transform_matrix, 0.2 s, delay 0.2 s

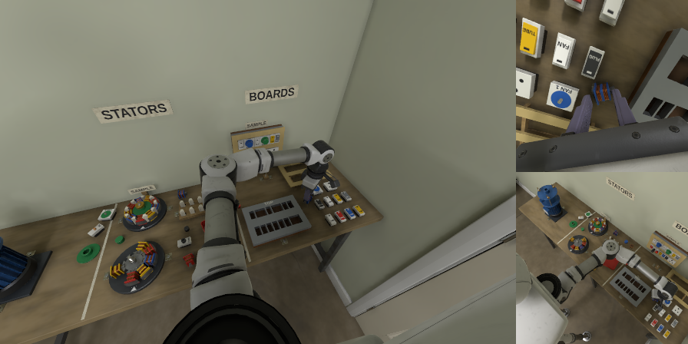R 655 -389 46, 0 1 -100, -57 82 0, 34. Base. Camera 249 -26 642, 69 -23 -68, -32 -95 0
matrix: -0.821 -0.570 0.000 0.655 -0.570 0.821 0.005 -0.389 -0.003 0.004 -1.000 0.046; gripper: 0.034
base: 0.000 0.000 0.000

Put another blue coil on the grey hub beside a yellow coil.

matrix: -0.821 -0.570 0.001 0.655 -0.570 0.821 0.006 -0.389 -0.004 0.004 -1.000 0.038; gripper: 0.000
